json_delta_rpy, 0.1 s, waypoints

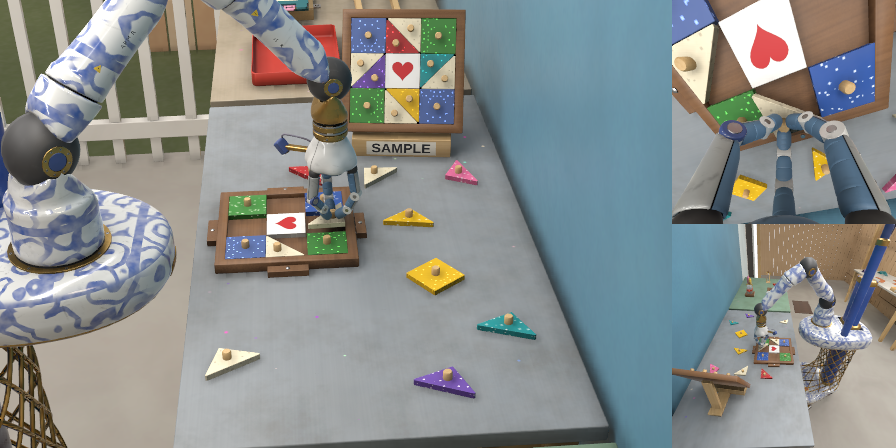R 495 185 50, -1 0 -100, 78 62 -1, 7, tips 0 -11 146, 10 5 146, -11 7 146. Base. Camera 432 -1361 991, 4 85 -53, 100 -6 -2

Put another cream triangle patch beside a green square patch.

{"arm": {"position": {"x": 0.0, "y": -0.2, "z": 0.1}, "rotation": {"roll": -0.3, "pitch": 0.0, "yaw": -2.2}, "grip": 0.08, "thumb": {"thumb_x": 0.0, "thumb_y": 20.0, "thumb_z": -12.0}, "index": {"index_x": -23.1, "index_y": -13.5, "index_z": -17.8}, "middle": {"middle_x": 24.2, "middle_y": -15.7, "middle_z": -18.0}}, "base": {"forward": 0.1, "left": 0.4, "turn_left": 0.0}}
